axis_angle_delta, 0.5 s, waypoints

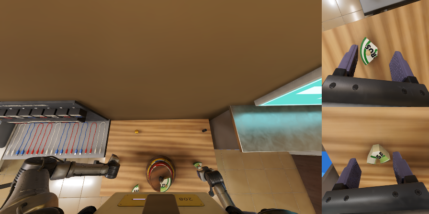R 52 -310 969, 0 0 -100, -20 98 0, 64. L 132 373 976, 22 45 -87, 90 -44 0, 64. Base. Head 0 69. Camera 216 0 1877, 36 0 -93, 0 -100 0

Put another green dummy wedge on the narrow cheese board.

right position: 0.0 0.0 0.0
left position: -1.1 0.5 -3.7; rotation: 0.00 -0.07 -1.00 1.2; gripper: 3.1
base: 0.0 0.0 0.0
head: -0.1 0.0
